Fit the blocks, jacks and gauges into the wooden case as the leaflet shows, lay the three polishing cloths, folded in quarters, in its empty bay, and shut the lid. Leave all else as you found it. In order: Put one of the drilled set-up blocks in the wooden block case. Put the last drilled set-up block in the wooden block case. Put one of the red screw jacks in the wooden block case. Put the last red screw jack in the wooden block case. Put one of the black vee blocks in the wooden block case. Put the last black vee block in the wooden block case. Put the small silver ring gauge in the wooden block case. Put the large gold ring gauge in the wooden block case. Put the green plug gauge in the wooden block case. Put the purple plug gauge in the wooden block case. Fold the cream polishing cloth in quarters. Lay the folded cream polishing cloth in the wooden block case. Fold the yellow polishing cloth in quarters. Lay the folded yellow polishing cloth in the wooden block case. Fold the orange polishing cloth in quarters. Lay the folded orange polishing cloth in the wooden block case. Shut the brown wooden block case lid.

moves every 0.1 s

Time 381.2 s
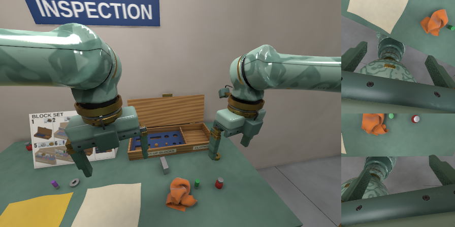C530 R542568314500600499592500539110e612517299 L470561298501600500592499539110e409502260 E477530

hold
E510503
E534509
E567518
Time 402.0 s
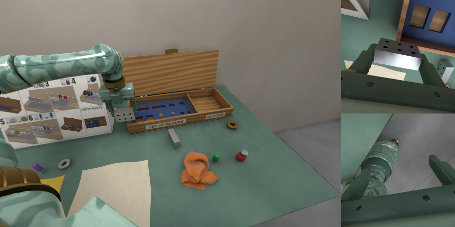C543 R588564249499600499590500457110e629523191 L452589346500600500598500521076e389534311 E526543

hold
hold
hold
hold
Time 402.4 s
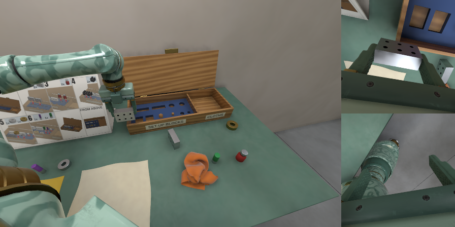C543 R588563248499600499590500457110e629523191 L452589346500600500598500521076e390534310 E526543

hold
L506499512
L512501525
L515502531
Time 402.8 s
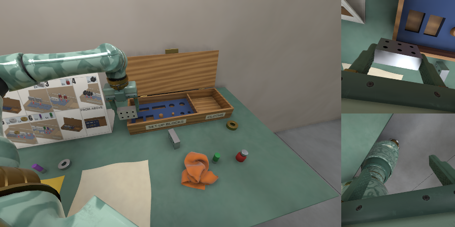C543 R588563248499600499590500457110e629523191 L455590351500600499598500521076e394533314 E526543

L515502531501499500500
L514501531
L513501528
L509499517
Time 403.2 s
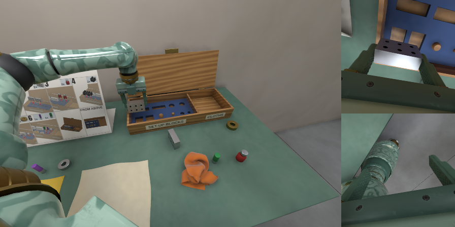C543 R588563248499600499590500457110e629523191 L461591364500600499598500522076e404533321 E526543

L504498506
hold
hold
hold
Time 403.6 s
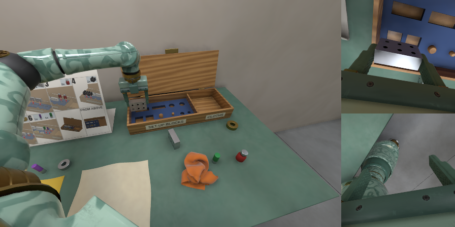C543 R588563248499600499590500457110e629523191 L462592366500600500598500522076e405533322 E526543

hold
L500496499
hold
hold
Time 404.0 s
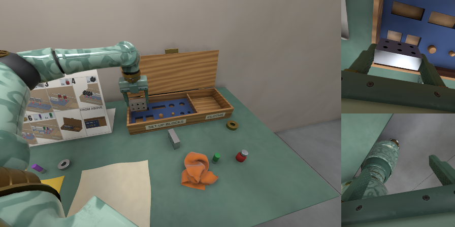C543 R588563248499600499590500457110e629523191 L462591366500600500598500521076e405533322 E526543

hold
L499500510
L498502521500499500500
L497503525500499499500
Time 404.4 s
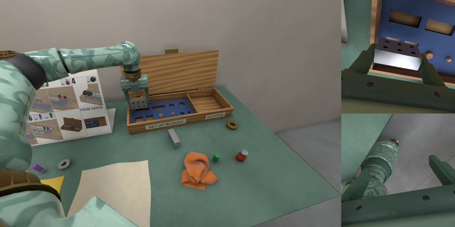C543 R588563248499600499590500457110e629523191 L461593372500600499598500522076e407533323 E526543

L497503525
L497503525
L497504523500499500500
L498510515
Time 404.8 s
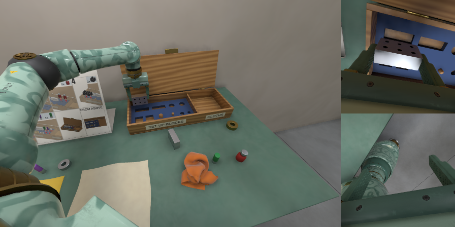C543 R588563248499600499590500457110e629523191 L460596382501600499597499523076e414535327 E526543

L499517505500500500500
L499520500
L499518498
L500510498
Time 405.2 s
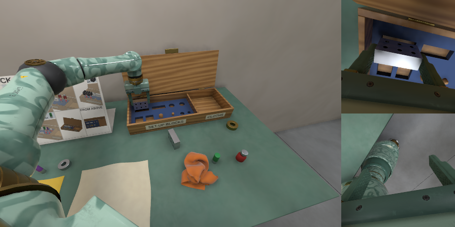C543 R588563248499600499590500457110e629523191 L460605383501600499597499523076e415539327 E526543

hold
L500497499
hold
L500498499
L500500499
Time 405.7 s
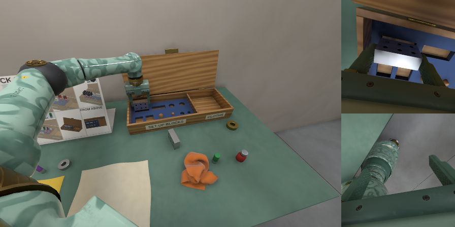C543 R588563248499600499590500457110e629523191 L460605383501600499597499523076e415540327 E526543

L500501499500500499500
L499502499
L499502499
hold
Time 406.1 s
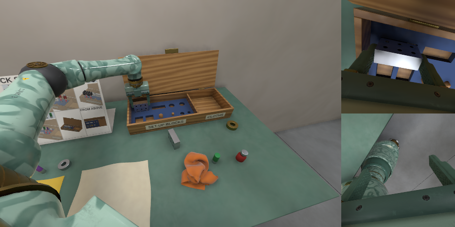C543 R588563248499600499590500457110e629523191 L460608383502600499597498523076e415541327 E526543

hold
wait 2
L500499500
L500501500
L500501499
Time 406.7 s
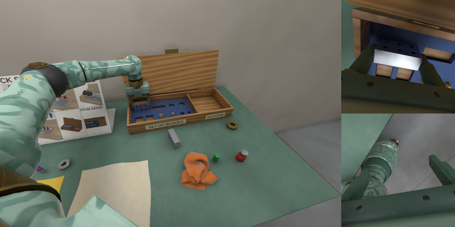C543 R588563248499600499590500457110e629523191 L460608383502600499597498523076e415541328 E526543

L500500499501500499500
L500499499
hold
hold
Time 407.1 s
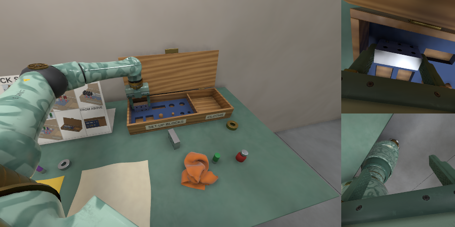C543 R588563248499600499590500457110e629523191 L460609383503600500597497523076e415542327 E526543

L500499499
L500500499500501501500
L500501500
L501501500499500500500
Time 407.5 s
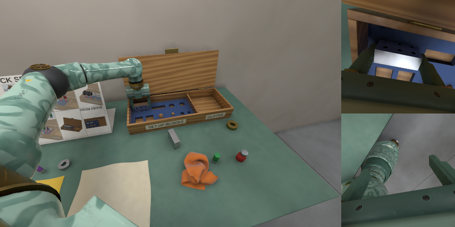C543 R588563248499600499590500457110e629523191 L460611383502600500598498522076e415542328 E526543

L500501499
L500501499
hold
L500499499
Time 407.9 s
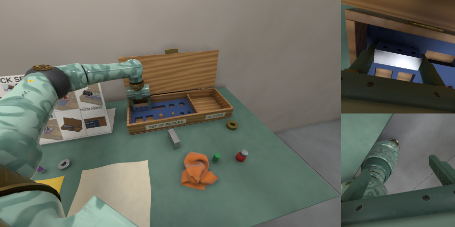C543 R588563248499600499590500457110e629523191 L460612383502600499597499522076e416543328 E526543

L500499499500500500500
hold
L500501499500500500510
L500501499500500500507
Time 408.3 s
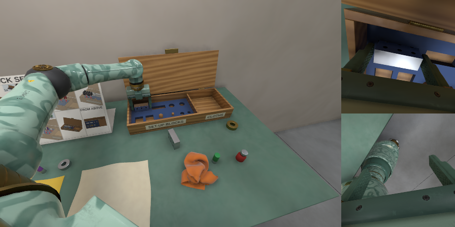C543 R588564248499600499590500457110e629523191 L460612383501600499598499522086e416543328 E526543

hold
hold
hold
hold
L500492500e500493500
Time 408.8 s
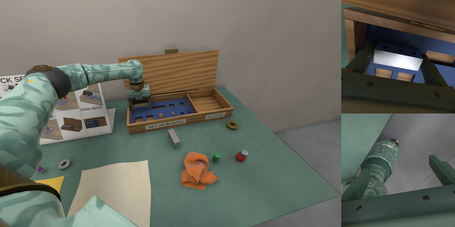C543 R588564248499600499590500457110e629523191 L460612383501600499598499522083e416543328 E526543

L499486500
L499483500
L500483500
L500483500
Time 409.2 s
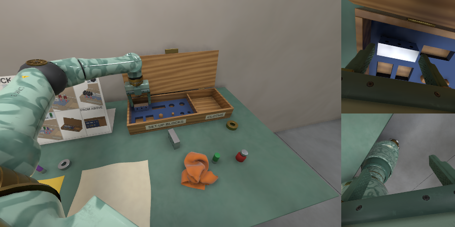C543 R588564249499600499590500457110e629523191 L460605383502600499598499522083e415539328 E526543

L500482498500500500507
L502473491
L504467483500501500500
L510476480500507500500
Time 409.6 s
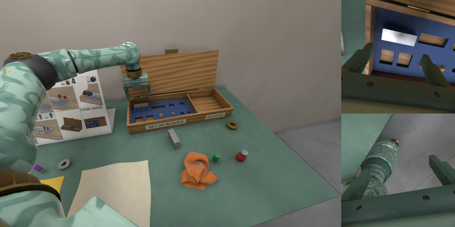C543 R588564249499600499590500457110e629523191 L461593379502600500598498521090e412535326 E526543

L516491481499513500504
L519498483499516500500
L519499483500516500500
L519499482500516500500
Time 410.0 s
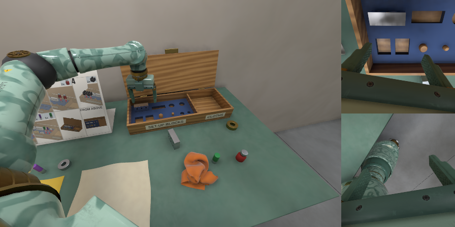C543 R588564248499600499590500457110e629523191 L469592371501600499600499497094e412534326 E526543

L519499482500516500504
L519499483500516500500
L519499483500516500500
L518498483500516500500
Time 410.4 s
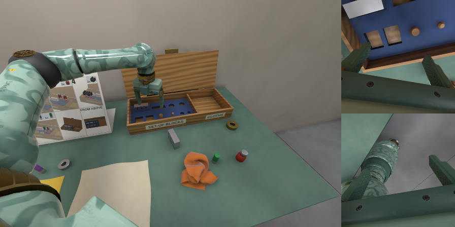C543 R588564248499600499590500457110e629523191 L478592363501600500596499473098e415534327 E526543

L518498483500516500503
L519499483499515500500
L519499482499515500500
L518499482500516500500
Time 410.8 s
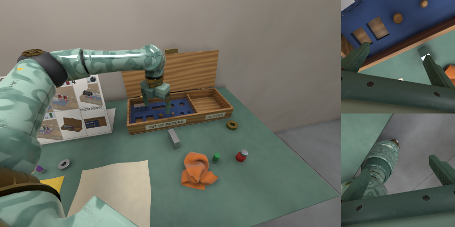C543 R588564248499600499590500457110e629523191 L486592356500600499587499451101e419534329 E526543

L519499483500516500504
L519498483500516500500
L518499483500516500500
L516502482500515499500
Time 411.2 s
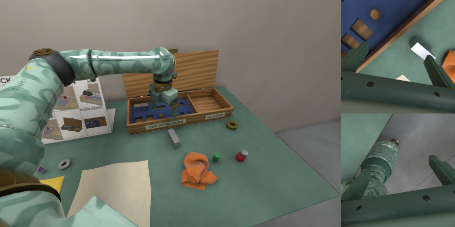C543 R588564249499600499590500457110e629523191 L494592349500600500573500432105e424534330 E526543

L513505482500514499500
L511506482500514500500
L512507482500514500500
L512507482500514500500
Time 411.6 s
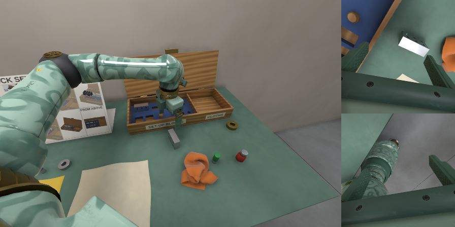C543 R588564249499600499590500457110e629523191 L499595341500600500557500418105e427536331 E526543

L511506482499514500500
L511506481499514500500
L511506483500513500500
L507504489500508499500
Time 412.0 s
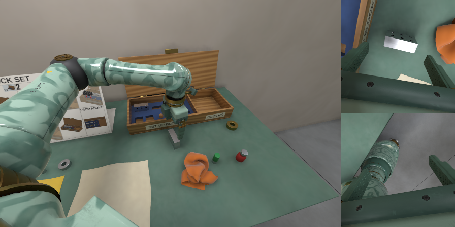C543 R588564248499600499590500457110e629523191 L504597334500600500539500408105e432538332 E526543

hold
L499500500500500500500
hold
L500502499500500500495
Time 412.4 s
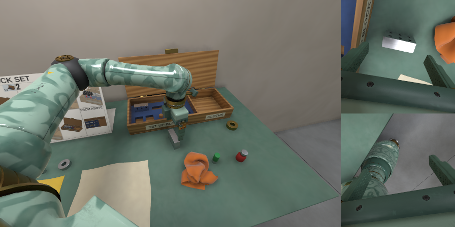C543 R588564249499600499590500457110e629523191 L504598333500600500539500408105e432538332 E526543

L500516498
L499530498500500500496
L499530499
L499522500501500500496
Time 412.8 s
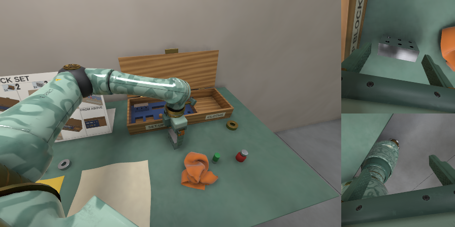C543 R588564248499600499590500457110e629523191 L504608333500600500539500408092e432544332 E526543

L499517499
L500515499
L500510500
hold
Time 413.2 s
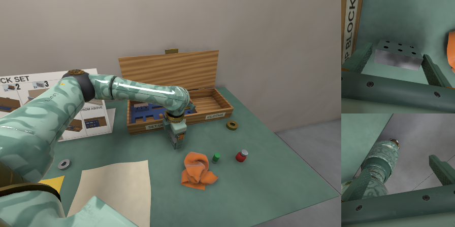C543 R588564248499600499590500457110e629523191 L504614333500600500539500408092e433548332 E526543

hold
L500499499500500500460
L500499499500500500460
L500500500500500500460
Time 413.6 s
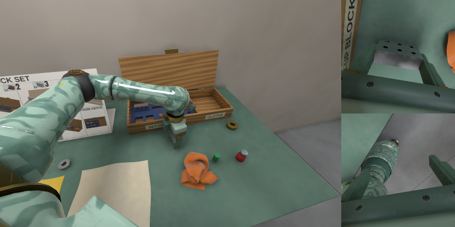C543 R588564249499600499590500457110e629523191 L504614333500600500539500408076e433548332 E526543

L500500500500500500490
L500500500500500500490
L500500500500500500490
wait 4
L500490500
L500480500
L500473500
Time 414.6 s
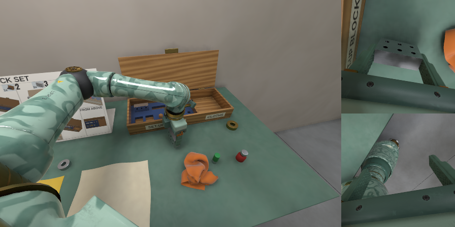C543 R588563248499600499590500457110e629523191 L504609333500600500539500408076e433546332 E526543

L500471500500499500500
L500470502500494500500
L499469505500489500500
L499469506500487500500
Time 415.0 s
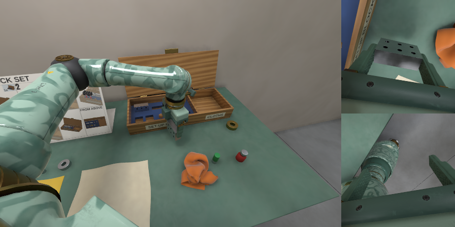C543 R588564248499600499590500457110e629523191 L503597334500600500549500413076e432538332 E526543

L498470506500486500500
L496480510501485500500
L493491515501485500500
L492497517500484500500
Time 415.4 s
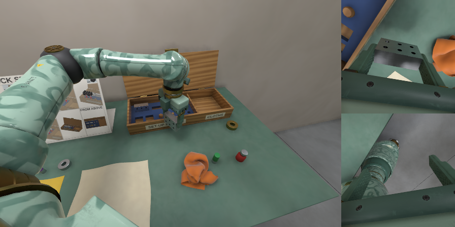C543 R588564248499600499590500457110e629523191 L501591340500600500567500426076e430532332 E526543

L492497517500484500500
L492496517500485500500
L492496517500484500500
L492497517500484500500
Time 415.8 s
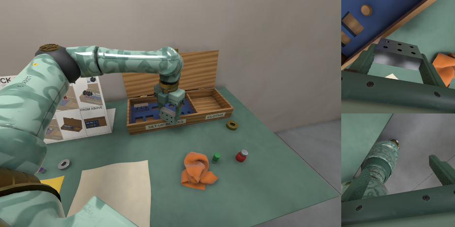C543 R588564248499600499590500457110e629523191 L498591347500600499583500444076e428532331 E526543

L492497517501485500500
L492496517501485500500
L492496517500484499500
L492497516500484499500
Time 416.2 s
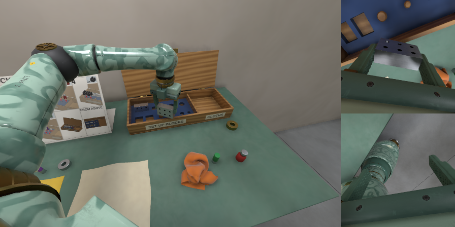C543 R588564248499600499590500457110e629523191 L495590355501600499594499465076e427531331 E526543

L491497517500484500500
L491496517500485500500
L492496517501485500500
L492496517501484500500
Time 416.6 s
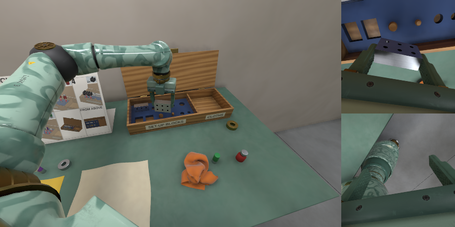C543 R588564248499600499590500457110e629523191 L491590363501600499599499488076e426531331 E526543

L492496517500484500500
L492496517500484500500
L492497516500485500500
L492497516500485500500
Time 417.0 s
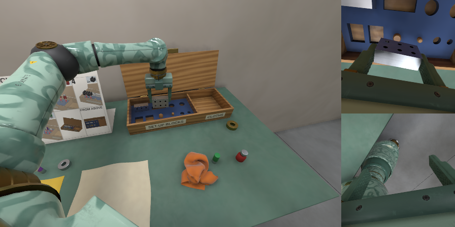C543 R588564248499600499590500457110e629523191 L488590371502600499599499512076e427530331 E526543

L493496515501485500500
L496496509501491500500
hold
L500497499500500500500
hold
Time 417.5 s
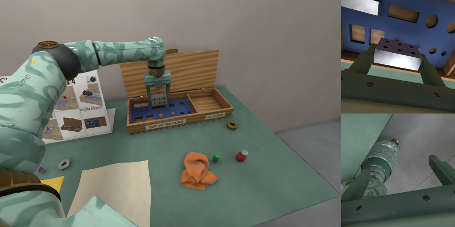C543 R588564248499600499590500457110e629523191 L486590374502600499597499523076e428530331 E526543

L499498502
L496502513
L494506526
L493509532
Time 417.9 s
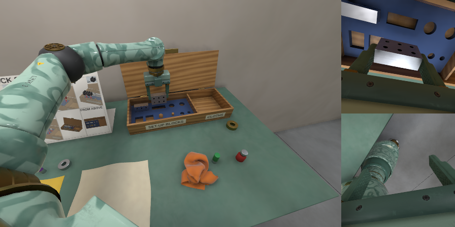C543 R588564249499600499590500457110e629523191 L485591378502600499597499523076e431532332 E526543

L493510530
L495513518
L498517505
L499519499
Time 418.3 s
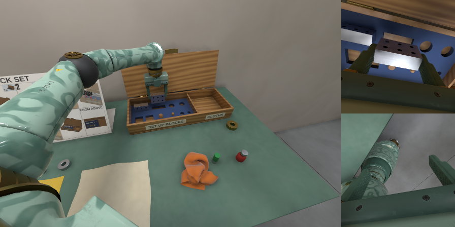C543 R588564248499600499590500457110e629523191 L483599389502600499597499523076e437537333 E526543

L500518499
L500510499
L500502499
hold
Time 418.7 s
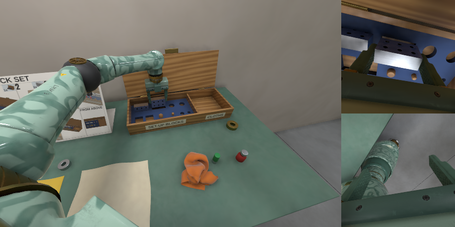C543 R588564248499600499590500457110e629523191 L483605389502600499597499523076e437540333 E526543

hold
L500499498
L500502498
L500504498
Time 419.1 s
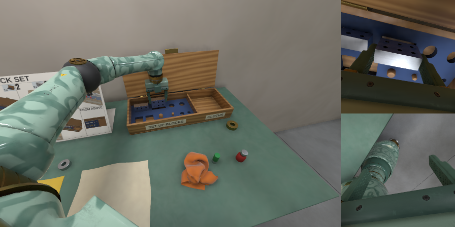C543 R588564248499600499590500457110e629523191 L483606389501600499597499523076e437541333 E526543

L500503498
hold
L499498499
hold
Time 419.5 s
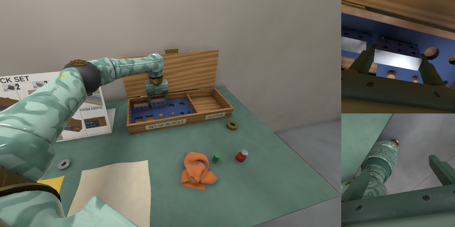C543 R588564248499600499590500457110e629523191 L483607388502600499597499523076e437542333 E526543

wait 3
L500496499
hold
hold
L499497499
hold
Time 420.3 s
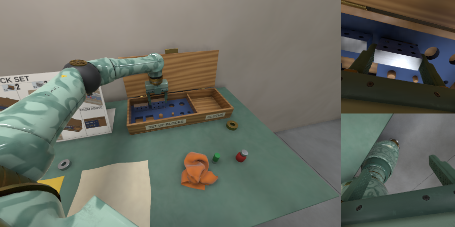C543 R588564248499600499590500457110e629523191 L483607388502600499597499523076e437542333 E526543

hold
L500498499501501499500
L500500499
L499502499
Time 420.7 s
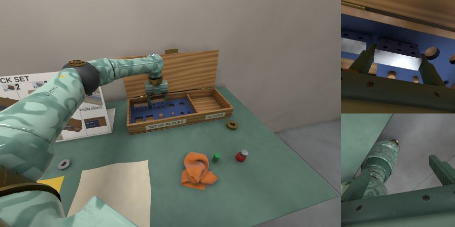C543 R588564248499600499590500457110e629523191 L483608388502600500597498522076e436542333 E526543

L499502499500500499500
hold
hold
hold
L500499499
